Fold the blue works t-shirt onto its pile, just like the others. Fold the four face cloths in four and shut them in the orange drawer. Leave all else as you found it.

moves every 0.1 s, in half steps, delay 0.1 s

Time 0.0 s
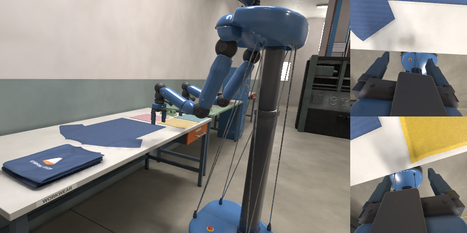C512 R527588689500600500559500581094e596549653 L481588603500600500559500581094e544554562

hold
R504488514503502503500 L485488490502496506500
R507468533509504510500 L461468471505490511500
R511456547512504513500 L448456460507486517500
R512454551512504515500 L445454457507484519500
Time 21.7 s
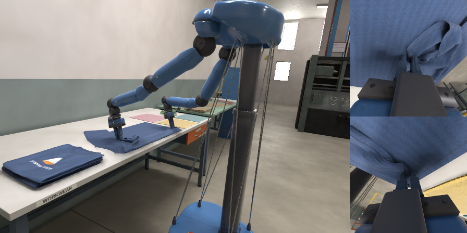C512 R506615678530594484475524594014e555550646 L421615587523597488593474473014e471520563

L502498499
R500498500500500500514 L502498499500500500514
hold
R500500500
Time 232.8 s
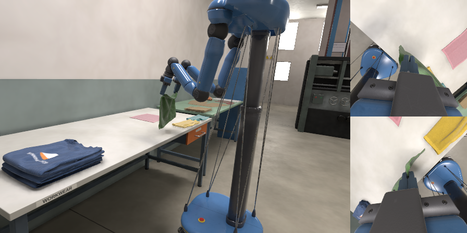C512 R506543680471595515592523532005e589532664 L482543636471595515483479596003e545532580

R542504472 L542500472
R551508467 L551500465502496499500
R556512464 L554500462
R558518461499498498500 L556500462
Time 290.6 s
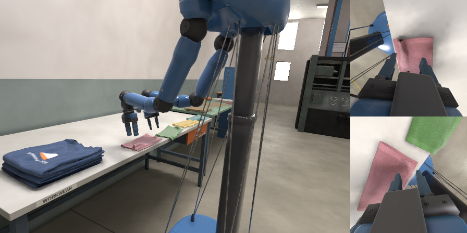C512 R475598607524597504593476526038e538542590 L446599563522597489433523570060e491540515

R511484516501512510500 L506490523512534505500
R513486517500512508500 L508492523510534506500
R513486517501512510500 L508494523509534504500
R513486517501514510500 L508494523509534504500
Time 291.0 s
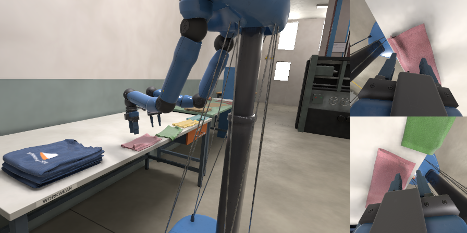C512 R477594611517599502597483518038e544544590 L448597568515598492453515587060e494540515

R512486515500512508500 L510496520509532504500
R514488515500512508500 L509500518507532504500
R515488517500512508500 L510500520507532504500
R515488519502512508500 L510500520505532505500
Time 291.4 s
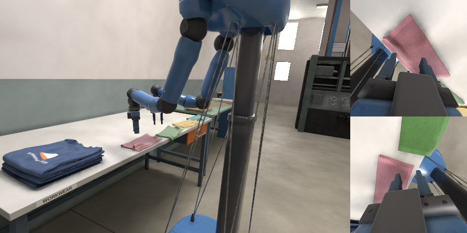C512 R480591614510600501599490508038e549545590 L450597573511599494477508597060e496541516

R515490519502512508500 L512500520505532505500
R516490521500512508500 L512502522505532505500
R518490522500512508500 L512502522505532505500
R518490522502512508500 L514504521505534505500
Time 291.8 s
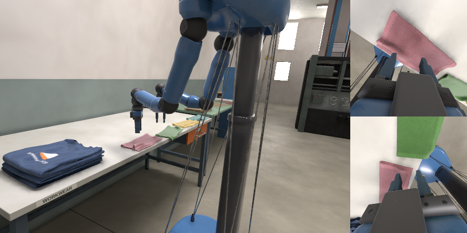C512 R484589619504600501600496499038e554546590 L452597577506600497501503600060e497541516

R520492521502512508500 L514506521505534505500
R520492521502512508500 L514506521503532503500
R520492521502512508500 L514506521503532503500
R518492522502512506500 L512506520503528503500
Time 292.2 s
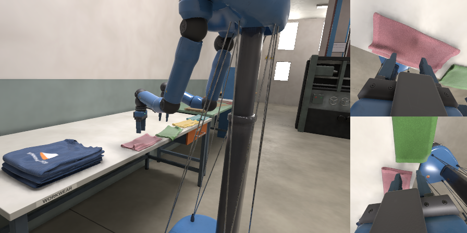C512 R488587624498600502599503489038e559547589 L455598582502600499526501597060e499541517

R515496519501510504500 L511506516503522503500
R512498513501508504500 L508504512502518501500
R506498507 L506504507501512502500
R503498503501502502500 L503502503
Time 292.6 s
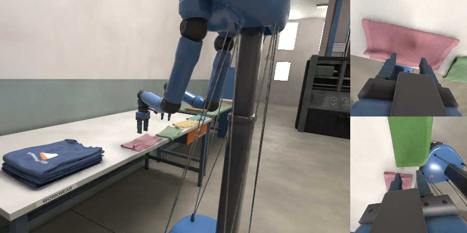C512 R491586627494600503598506482038e562547588 L457599585500600500542500591060e500541518

L501500502500502500500
L500500500
hold
hold
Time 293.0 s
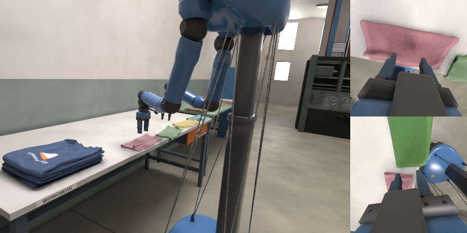C512 R491586628494600504598507482038e563547588 L458600586500600500543500590060e500541518

L498524499500498500500
L498552499
L496562499500498500500
L496556499
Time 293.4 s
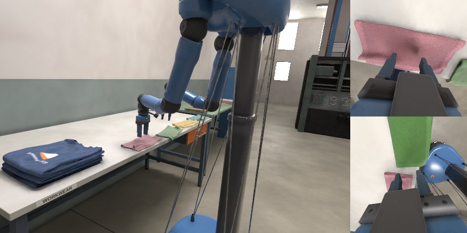C512 R491586628494600504598507482038e563547588 L457607585500600500542500591060e500541518

L498540501
L500522500
L500514500
L502514499
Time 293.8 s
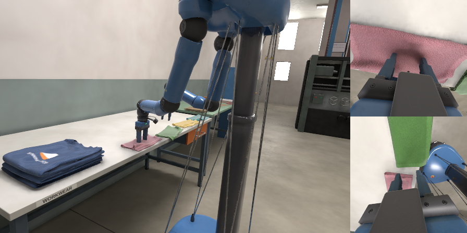C512 R491586628494600504598507482038e563547588 L457615585500600500542500591060e499540520

hold
hold
R500500500
L500504500500500500490
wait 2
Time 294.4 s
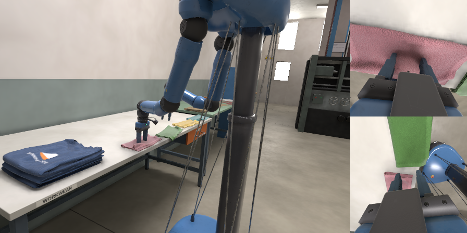C512 R492586627494600504598507482038e563547588 L457616586500600500542500591060e499540520

hold
L501504498
hold
L501504498499500498490
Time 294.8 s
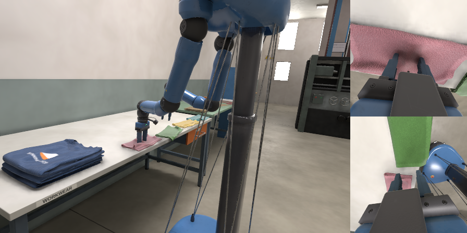C512 R492586627494600504598507482038e563547588 L457616586500600500542500591050e499540520

L501504498499500498490
hold
hold
L501504498500500500492
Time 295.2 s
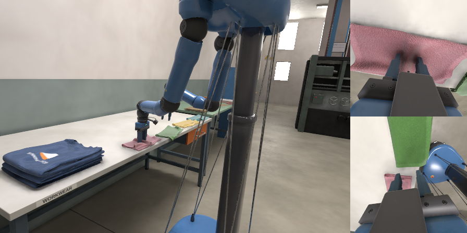C512 R492586627494600504598507482038e563547588 L457616586500600500542500591041e499540520

hold
hold
hold
L501504498498500501491
hold
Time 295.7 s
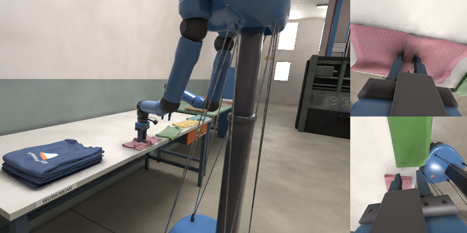C512 R492586627494600504598507482038e563547588 L457616586500600501542499591033e499540520

hold
hold
L502504499500500500491
hold
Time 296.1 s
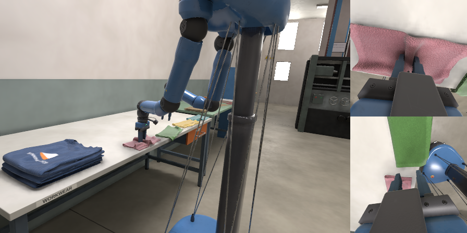C512 R492586627494600504598507482038e563547588 L457616586500600500542500591018e499540520

hold
hold
L501504498499500498492
hold
hold
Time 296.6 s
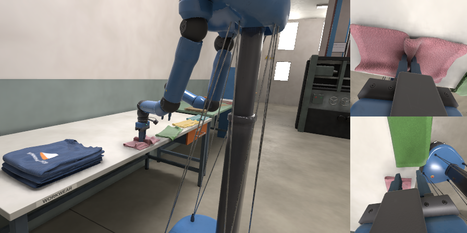C512 R492586627494600504598507482038e563547588 L457616586500600501542500591011e499540520

hold
L501506498500500500495
hold
L501504498498500501495
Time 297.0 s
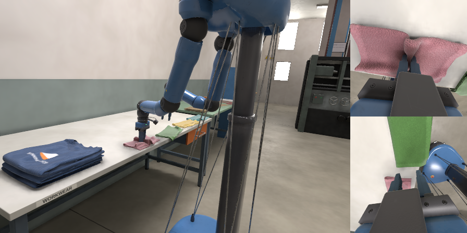C512 R492586627494600504598507482038e563547588 L457616586500600501542499591010e499540520

L499506498498500499495
L499506498499500498495
hold
hold
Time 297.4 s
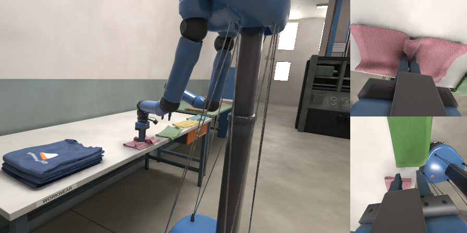C512 R492586627494600504598507482038e563547588 L457616586500600500542499591009e499540520

hold
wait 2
L501494496
L501482496
L499462498501500502500
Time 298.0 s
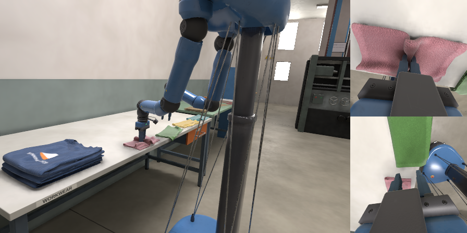C512 R492586628494600504598507482038e563547588 L457615585500600500542500591009e499540520

L500446500501500504500
L500440500
L502438499501500502500
L500438500501502502500
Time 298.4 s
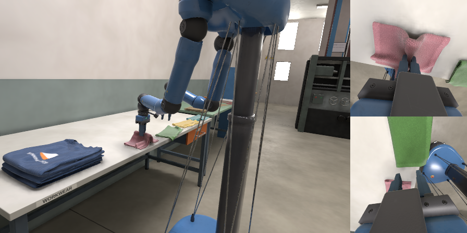C512 R491586627494600504598507482038e563547588 L457603585498600501542500591009e501541518

L498440501501502502500
L498440499501502502500
L498440499501502502500
L498440499501504502500
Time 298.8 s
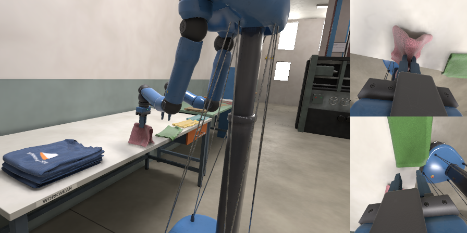C512 R491586628494600504598507482038e563547588 L456590585496600502543500590009e501542517

L497440497501504502500
L496442495501504502500
L496444495501504502500
L497456497501504502500
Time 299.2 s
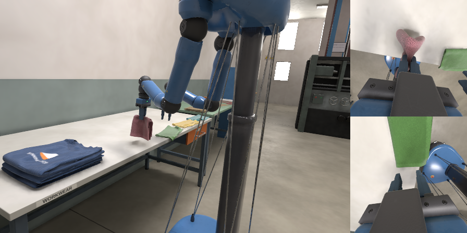C512 R492586628494600504598507482038e563547588 L456577584495600503546500589009e500541518

L499472498
L499486498500502500500
hold
hold
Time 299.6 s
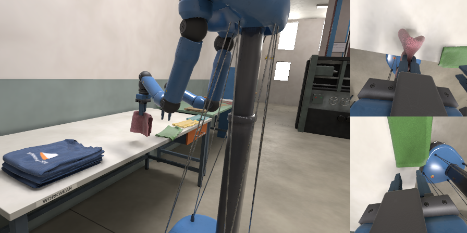C512 R491586628494600504598507482038e563547588 L455571584494600503547500588009e500541519

hold
hold
hold
hold
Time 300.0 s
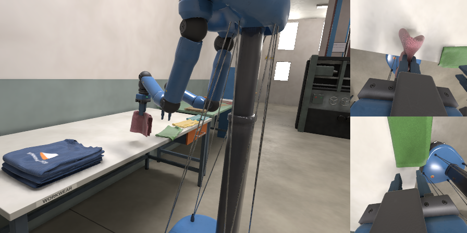C512 R491586628494600504598507482038e563547588 L455571584494600503547500588009e499541519

hold
hold
hold
hold
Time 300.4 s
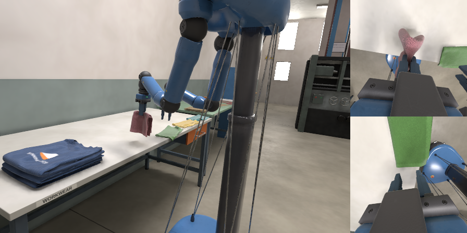C512 R491586628494600504598507482038e563547588 L455571584494600504547500588009e499541519

hold
hold
hold
hold
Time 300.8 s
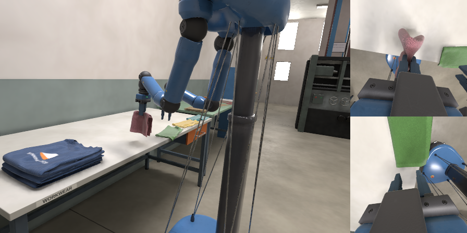C512 R491586628494600504598507482038e563547588 L455571584494600503547500588009e499541519

hold
hold
B500499500
B499497500
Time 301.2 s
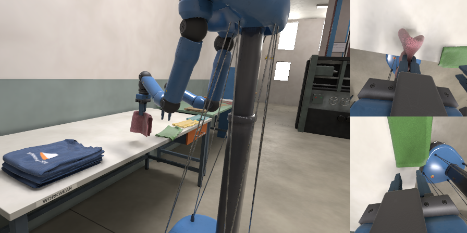C512 R491586628494600504598507482038e563547588 L455571584494600504547500588009e499541519

B499493500
B498488500
B497484500
B496481500
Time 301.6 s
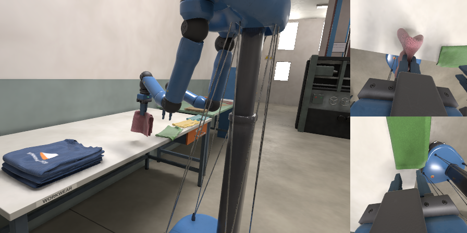C512 R494586630494600504598507482038e565547590 L457572587494600504547499588009e501541521

L503498503 B495477500
B494473500
B494470500
B493467500
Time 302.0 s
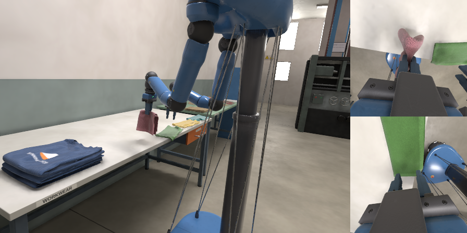C512 R501586639494600504598507482038e571547598 L465571595494600504547500588009e508541529

B492463500
B492460500
B492458500
B491455500
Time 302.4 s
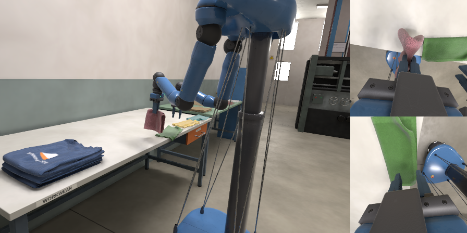C512 R512586652494600504598507482038e582547610 L476571608494600504547500588009e519541542

B490453500
B490451500
B490449500
B490448500
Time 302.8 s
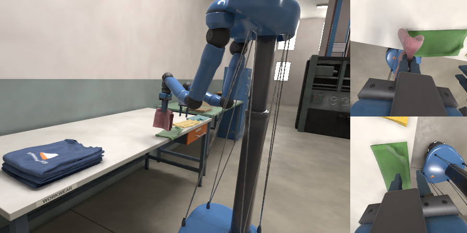C512 R526586668494600504598507482038e596547626 L490571625494600504547500588009e532541557

B489447500
B489446500
B489445501
B489445501
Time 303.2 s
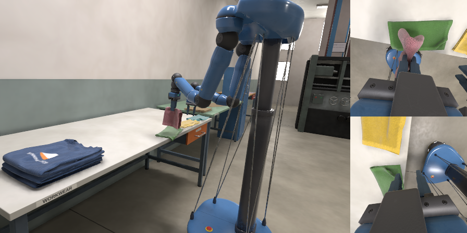C512 R541586686494600504598507482038e611547644 L505571643494600504547500588009e548541576

B489445500
B489445500
B489446500
B489447500
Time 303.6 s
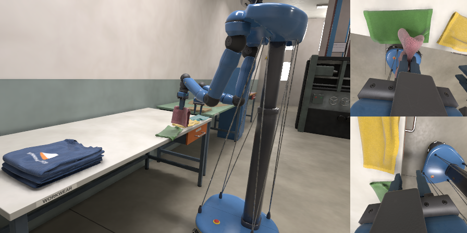C512 R557586705494600504598507482038e627547663 L521571662494600503547500588009e563541595

B489448500
B489450500
B490452500
B491453500
